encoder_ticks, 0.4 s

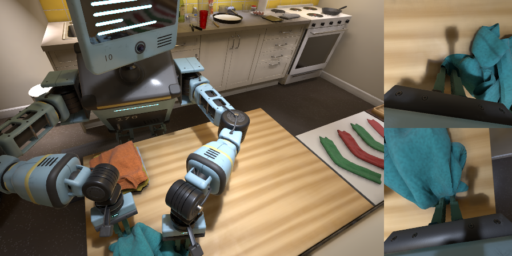R joints 130 31 -95 102 -99 79 -117, 567 -107 16, 25 5 -97, 16 -99 -1, 12. L joints 126 14 -88 68 85 -83 44, 654 53 17, 16 -8 -98, -19 -98 4, 14. Torso joints 271. Base. Camera 823 2 648, -69 25 -68, 31 95 4
3533,2400,967,3210,918,2952,720,12,3481,2202,1041,2820,3013,1108,2546,14,271,0,0,2048

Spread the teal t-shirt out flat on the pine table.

3529,2400,967,3208,920,2948,717,4,3480,2197,1038,2810,3015,1104,2539,5,271,0,0,2048
